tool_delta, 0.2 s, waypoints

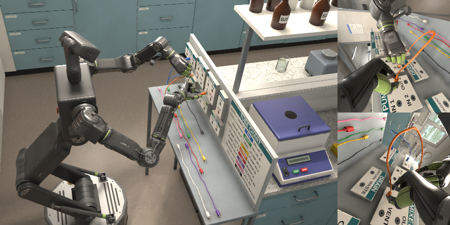R 237 1156 1491, 92 26 28, -29 1 96, 9, tips 16 30 124, 15 63 126, 6 44 74, -10 40 66, -22 40 59. L 189 1097 1574, 73 65 24, -31 -1 95, 2, tips 15 -35 124, 16 -58 125, 7 -45 62, -10 -42 56, -22 -42 51. Base. Camera 1373, 5 66 75, 100 -7 0

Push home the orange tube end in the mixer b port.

R502502506500500500493t500504500i501494500m500500500r500500499l500500500 L500500500500500500498t501487495i502513495m500500500r499500501l501501501
